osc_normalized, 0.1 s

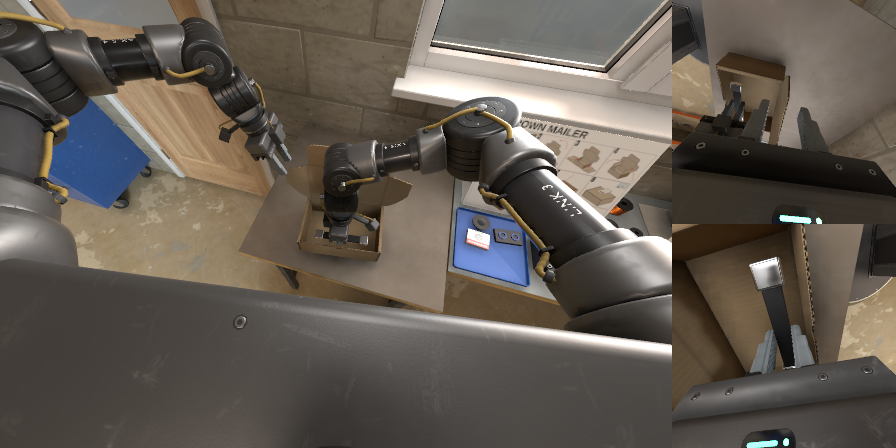R 411 34 77, 0 -1 -100, -100 2 0, 21. L 537 206 230, -1 -31 -95, 100 -2 0, 39. Base. Camera 114 10 724, 46 6 -89, 13 -99 0

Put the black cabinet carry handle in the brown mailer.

[0.000, 0.001, -0.107, 0.000, 0.000, 0.000, 0.99, 0.000, 0.000, 0.000, 0.000, 0.000, 0.000, 0.28, 0.000, 0.000, 0.000]
